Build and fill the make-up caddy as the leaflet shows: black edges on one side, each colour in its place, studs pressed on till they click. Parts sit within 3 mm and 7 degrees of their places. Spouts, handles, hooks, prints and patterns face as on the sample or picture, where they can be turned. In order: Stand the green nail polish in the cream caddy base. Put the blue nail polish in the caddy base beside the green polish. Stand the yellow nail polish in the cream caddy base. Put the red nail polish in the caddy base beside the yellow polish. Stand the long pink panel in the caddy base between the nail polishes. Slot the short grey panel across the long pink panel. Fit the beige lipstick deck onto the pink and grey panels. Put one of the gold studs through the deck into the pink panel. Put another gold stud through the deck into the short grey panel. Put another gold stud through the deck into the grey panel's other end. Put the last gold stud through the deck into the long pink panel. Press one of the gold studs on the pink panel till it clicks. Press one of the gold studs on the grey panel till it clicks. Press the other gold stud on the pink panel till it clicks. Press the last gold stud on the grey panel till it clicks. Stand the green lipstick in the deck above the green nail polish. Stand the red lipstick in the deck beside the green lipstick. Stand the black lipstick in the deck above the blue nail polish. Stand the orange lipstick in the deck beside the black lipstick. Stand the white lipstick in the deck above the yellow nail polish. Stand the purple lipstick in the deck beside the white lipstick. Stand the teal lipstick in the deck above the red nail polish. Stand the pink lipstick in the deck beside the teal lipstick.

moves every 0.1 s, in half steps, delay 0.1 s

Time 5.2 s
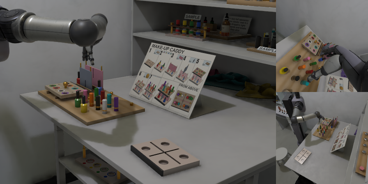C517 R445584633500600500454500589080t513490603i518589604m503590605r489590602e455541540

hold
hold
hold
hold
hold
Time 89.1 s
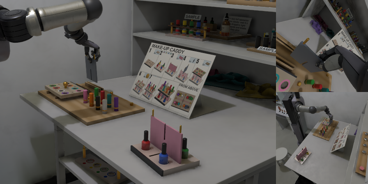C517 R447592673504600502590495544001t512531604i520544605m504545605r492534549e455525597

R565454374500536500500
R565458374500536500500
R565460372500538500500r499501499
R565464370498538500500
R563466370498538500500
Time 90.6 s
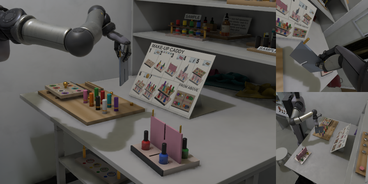C517 R487574595504600499595496468001t512531604i520544605m504545605r491536547e450550530

R559490364498538498500e450526442
R559490364498538498500e452506445
R559492364498538498500e455486449
R557494364498538500500e457472451
R557496364498538500500e461472457
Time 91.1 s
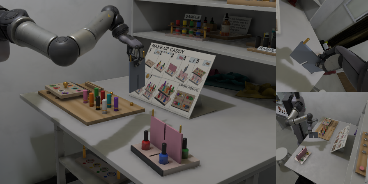C517 R499573567503600498583496444001t512531604i520544605m504545605r491536547e440551519

R555498363498538498500e466478466
R555502363500538498500
R553504363500538498500
R553508363500538498500
R551512367498538500500
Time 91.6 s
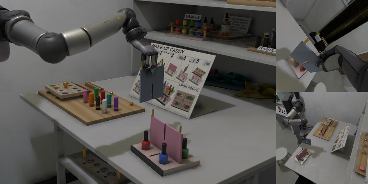C517 R511574539503600497565496424001t512531604i520544605m504545605r491536547e435549513

R546518379498534500500
R539528402498528500500
R527534432498520498500t503520492i497490496
R515536461
R505530482
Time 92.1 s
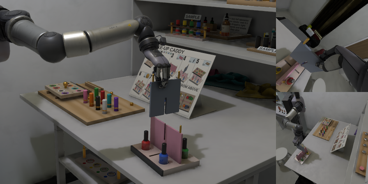C517 R518580519502600496550496414001t512531604i520544605m504545605r491536547e435548514

R500520494
R500510500
hold
hold
hold
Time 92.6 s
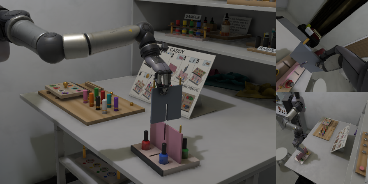C517 R519582518502600496550495413001t512531604i520543605m504545605r491536547e435549514

hold
hold
R500498504
R500498506
hold
Ri497489495m500493496
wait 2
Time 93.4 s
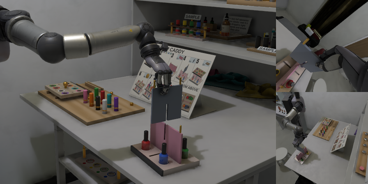C517 R519583519502600496550495413001t512531604i521543605m505545605r491536547e435549514

R498500502502502500500
R498504502504506500500
R498508502506508500500
R498512502506508500500
R498512500506506500500
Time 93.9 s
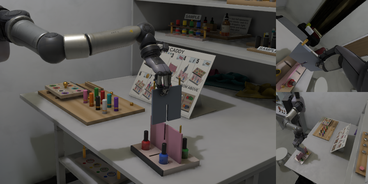C517 R519584519502600499547498412001t512530604i521543605m505545605r491536547e435549514

R498512502504504498500
R498512502
R498514502
R498514502500502500500
R498514502
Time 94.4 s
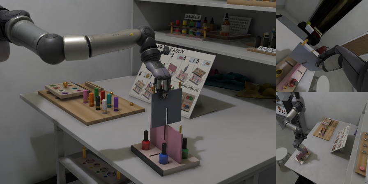C517 R519587519503600500545499411001t512530604i521543605m505545605r491536547e435549514

R498512502
R498512502
R498512502t504521491m500493497
R498514502
R500512502
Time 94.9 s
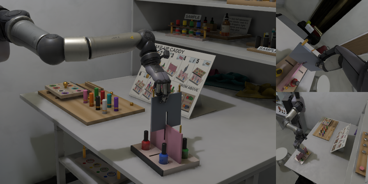C517 R519590519502600500544499410001t512530604i521543605m506545605r491536547e435550514

R500512502
R498514502
R498514502
R498514502t504521491i495489495m499494497
R500514502
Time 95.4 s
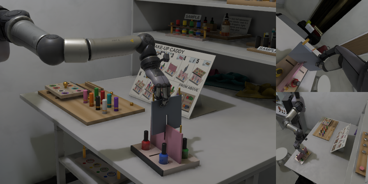C517 R519593519502600500544499410001t513531604i521543605m506545605r491536547e435550514

R500514502
R498514502i498490496m499493497
R498512504
R498512502e500510502
R498512502
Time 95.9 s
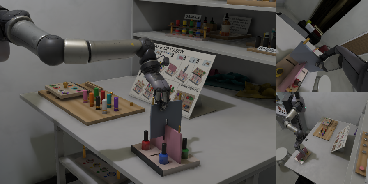C517 R519596519502600500544499410001t513531604i519544606m506545605r491536547e435551514

R498514502
R498514502
R498512502
R498512502
R500512502
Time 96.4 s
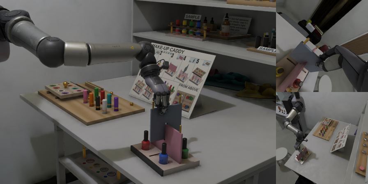C517 R519600519502600500544499410001t513531604i519544606m506545605r491536547e435552514

R500512504
R500514504
R498514502
R498514502
R498512502
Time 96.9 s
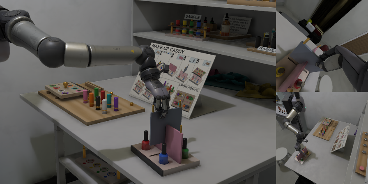C517 R519603519502600500544499410001t513531604i519544606m506545605r491536547e435552514

R498512502502500500500
R498512502
R498512502
R498514502500500498500
R498514502
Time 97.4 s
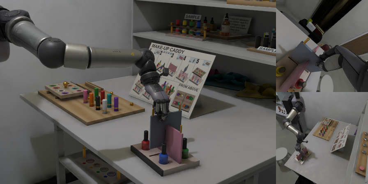C517 R519606519502600501544500410001t513531604i519544606m506545605r491536547e435553515

R498514502
R498512502
R498512502
R498512502
R498512502
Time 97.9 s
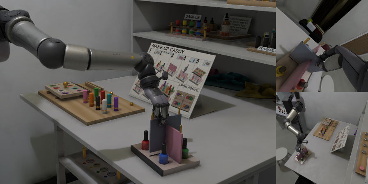C517 R518609519503600501544499410001t513531604i519544606m506545605r491536547e435553515

R498512502m499492495
R498514502
R498514502
R500514502
R500512502
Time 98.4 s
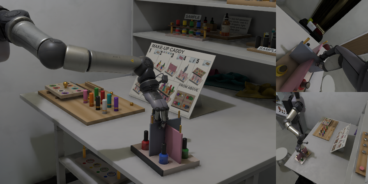C517 R519612519503600501544499410001t513531604i519544606m507545605r491536547e435553515

R498516502
R498520502m498493497
R502500500
R500498500
hold
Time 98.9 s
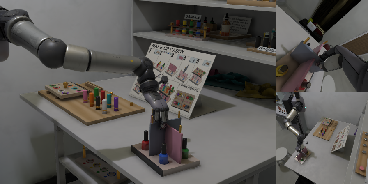C517 R519612519503600501544499410001t513532604i519544606m505545605r491536547e436553515

hold
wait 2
R498498502
R498494502
R496492502500498498500
R496494502498498498500
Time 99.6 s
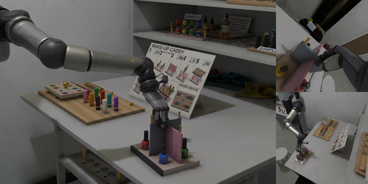C517 R519612519503600501545499410001t513532604i519544606m505545605r491536547e435553515

R496494502
R498496502498498498500
hold
hold
Rt503519492
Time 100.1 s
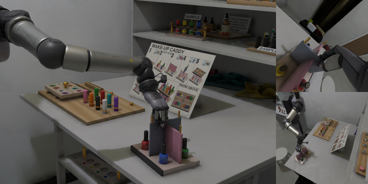C517 R518611519504600500546498411001t513532604i519545606m505545605r491536547e435553514

hold
hold
R498498502498498500500
R500500504496496500500
R500504504
R500508504
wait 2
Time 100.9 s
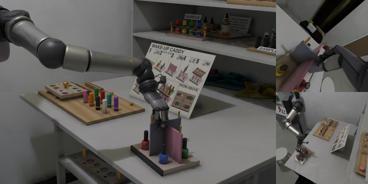C517 R518612519504600498547497412001t513532604i519545606m505545605r491536547e435553515

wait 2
R498498502
R498502502
R498508502
R498510502
R500510502
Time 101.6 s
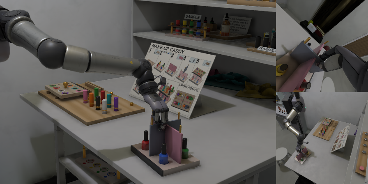C517 R518614519504600498547497412001t513532604i519545606m505545605r491536547e435553515

R500508502
hold
R498500502
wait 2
Rt501510497i499494498m500496499
R498498502t500501500i500499500m500499500
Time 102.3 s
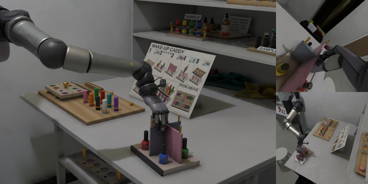C517 R519615519504600498547496412002t512531604i520545606m505546605r491536547e435553515

Rt500499500i500502500m500501500
Rt500498500i500503500m500503500
Rt500497499i500504499m500504499
Rt500493500i500510500m500508500r500500502
Ri500508499r501498506
Rt500497501r501499505
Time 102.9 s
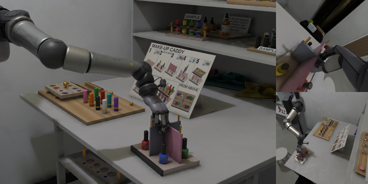C517 R518615519504600498547497412016t512525604i520553606m505553605r491535549e435553515

R498496502i500501500r501497506
R498480502r500499506
R498458502t500498500i500502500m500502500r500499506
R495438510500494500500t500492500i500508500m500508500r500501505
R491426521500486500500
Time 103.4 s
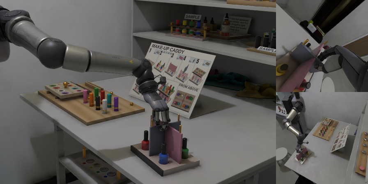C517 R518610519504600498548497412022t512522605i520557605m505557605r492533558e434552514

R483430541500474500500r500501499
R476442559500462500500r500500497
R473458570500454500500
R471472576500450500500e475504484
R469480580500448500500
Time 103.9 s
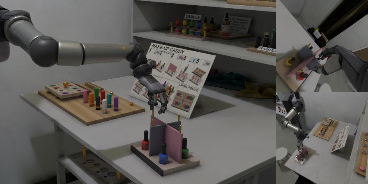C517 R514599530504600500568497427034t512516605i520563606m505563605r492534556e429551510

R469486580500448502500
R469486580500448502500
R469488580500448500500
R469488580500448500500
R469488580500448500500
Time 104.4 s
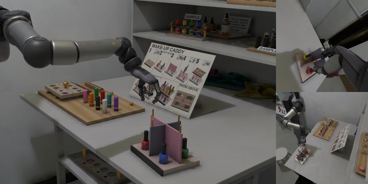C517 R508597546504600501590497456034t512516605i520563606m505563605r492534556e426551508

R469488578500448502500
R467490578500450502500
R467490578500450500500
R465492578500448500500
R463492578500448500500
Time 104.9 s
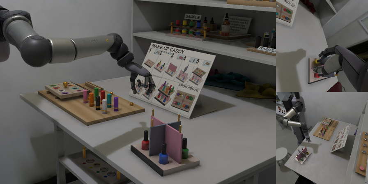C517 R502595561503600502600497491034t512516605i520563606m505563605r492534556e425550507

R463494578500448500500
R461496576500448500500
R461496576500448500500
R459498575500448502500
R459498575500448502500
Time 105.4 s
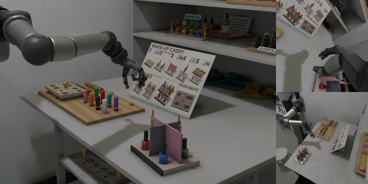C517 R494594576502600502596497527034t512516605i520563606m505563605r492534556e426549508

R457498575500448500500
R457498573500448500500
R457498573500448500500
R457498575500448500500
R457500573500450500500
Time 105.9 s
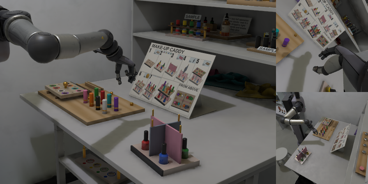C517 R486594591501600502580498560034t512516605i520563606m505563605r492534556e430547510

R455500573500448500500
R455502573500448500500
R453502573500448500500
R453504573500448500500
R451504571498448500500
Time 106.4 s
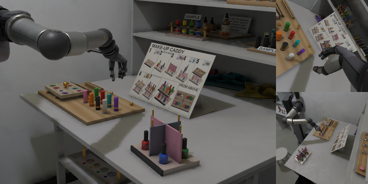C517 R477594606500600502554498584034t512516605i520563606m505563605r492534556e438546516

R449506571498448500500
R447508571500450500500
R447508571500450500500
R445508568500448500500
R445508568500448500500
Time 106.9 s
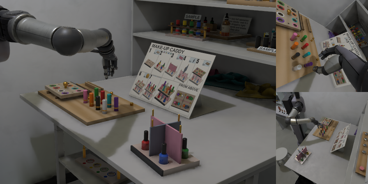C517 R467596620500600501520499598034t512516605i520563606m505563605r492534556e446544524

R445508568500448500500
R445510568500448500500
R445510568500448500500
R445510568500450500500
R443510568500450500500
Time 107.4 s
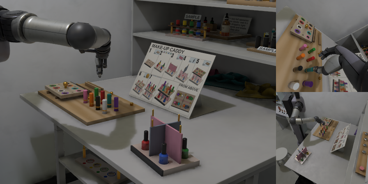C517 R457598632499600501487499599034t512516605i520563606m505563605r492534556e453543535

R441512568500448500500
R441512566500448500500
R441514566500448500500
R439514566500448500500
R438516564500448500500
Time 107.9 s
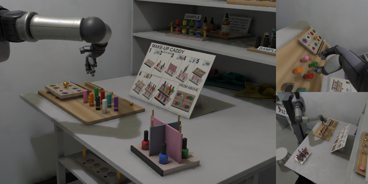C517 R444601647499600500450499586034t512516605i520563606m505563605r492534556e461540556

R436516564500450500500
R434518564500450500500
R434518564500448498500
R432520564500448498500
R432520562500448500500
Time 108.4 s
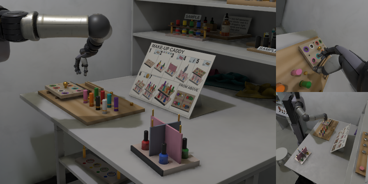C517 R432605660500600500422500563034t512516605i520563606m505563605r492534556e462540578

R432520562500448500500
R432518562502448500500e469528602
R432520562502450500500e461532604
R432522562502450500500e453532603
R436526560500452500500e445530599
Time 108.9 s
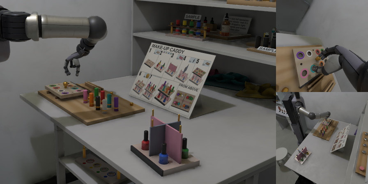C517 R418609673500600500405500531034t512516605i520563606m505563605r492534556e455545599

R440530554500454498500e442532590
R453532541500466500500e449530571
R470534526500478500500
R483528513
R492518505
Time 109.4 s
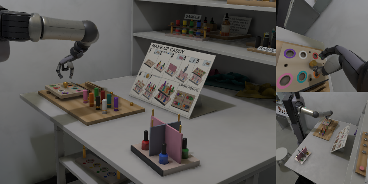C517 R410616681500600499400500509034t512516605i520563606m505563605r492534556e446550613

R496508502502498498500
hold
hold
R498498500500500500500
hold
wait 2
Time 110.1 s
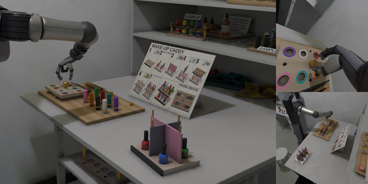C517 R410617681500600500400500508034t512516605i520563606m505563605r492534556e445551613

hold
hold
R498500496
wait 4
R496512498
R496524498t500503500i500499500m500499500
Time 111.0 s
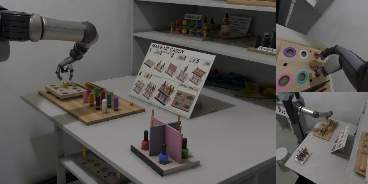C517 R410617681500600500400500508034t512516605i520563606m505563605r492534556e446551613

R496532498t500502500i500498500m500498500
R498534498t500506500i500495500m500496500
R498526498t500506500i500494500m500495500
Rt500506500i500494500m500495500
R498506500t500505500i500494500m500495500
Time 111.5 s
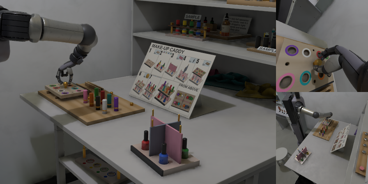C517 R410623680500600500400500508023t512522605i520558606m505558605r492534556e444554613

Rt500505500i500494500m500495500
Rt500503500i500494500m500495500
Rt500500499m500500499
Rt501508498i500497499m500497499r500500499
Rt501515496i499495498m500495498r500500498
Rt502517495i499495497m500493497r500500497
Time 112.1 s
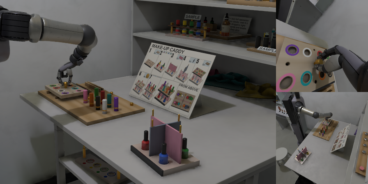C517 R410624680500600500400500508016t513525605i520552606m505555605r492534555e444554613

Rt501512496i499495498m500494498
R496490500r500500498
R498474498r500500498
R502452494500504500500r500500498
R509428485500510500500t501513496i499494498m499493497r500500498
R522414469502518500500t501514496i499493498m499491496r500500498e546454449
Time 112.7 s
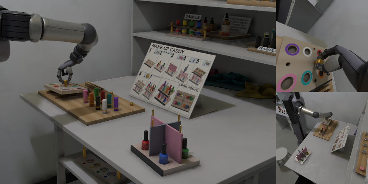C517 R410618680500600500400500510014t513527604i520552605m506555606r492534551e446551612

R537416452502528500500t501515495r500500498e557454422
R550428437500538498500r500500498e561460400
R559444426500544498500m500491496r500501498e558462388
R564454420500548500500
R564460416500550500500
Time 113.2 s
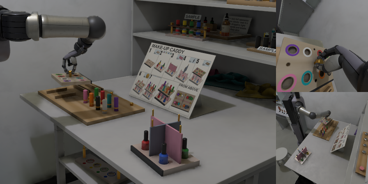C517 R421605668501600500406501534013t513527604i520551605m505555605r492534548e458542592

R564462416500550500500
R564464416500550500500r499501499
R564464418500550500500
R566466418500550500500
R564466418500550500500
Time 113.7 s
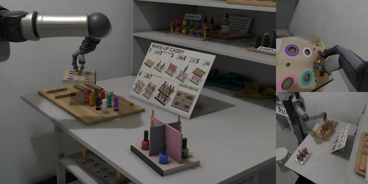C517 R435598651501600500424501565013t513527604i520551605m505555605r491535547e462538566

R564470416500550500500
R562470416500550498500
R562474416498550498500
R562474416498550498500
R562476416498550500500
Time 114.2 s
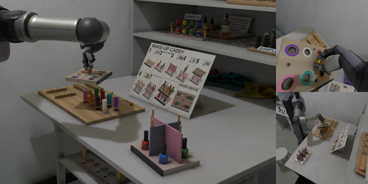C517 R448593634502600500451501587013t513527604i520551605m505555605r491536547e457541541

R562476418500550500500e448522402
R562478416500550500500
R562478416498550498500
R562478416498550498500
R562478416498550500500
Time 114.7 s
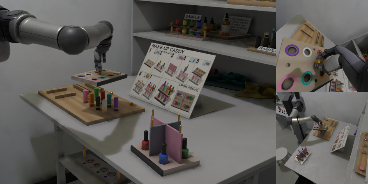C517 R461589617502600499485501599013t513527604i520551605m505555605r491536547e446545524

R560480416498550500500
R562482416498550500500
R560484416498550498500
R560486416500550498500
R558486416500550498500
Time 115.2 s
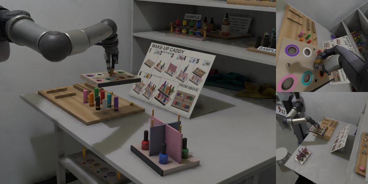C517 R473586601501600498516502599013t513527604i520551605m505555605r491536547e436548515

R556488416498552500500
R556490416498552500500
R556492416498550500500
R558490414498550500500
R558490414498550500500
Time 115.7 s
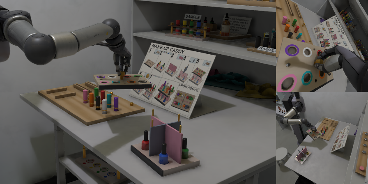C517 R486584582500600497553502585013t513527604i520551605m505555605r491536547e426549508

R556490414498550500500
R556492416498550498500
R556494414498550498500
R554496415498550498500e488504495
R554498413500552500500e494500498
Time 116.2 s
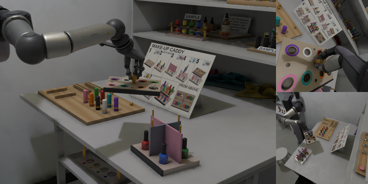C517 R496583565499600496577503564013t513527604i520551605m505555605r491536547e422548506

R552500413500552500500e494502498
R552500413498550500500
R552502413498550500500
R552502413498550500500
R552504413498550500500
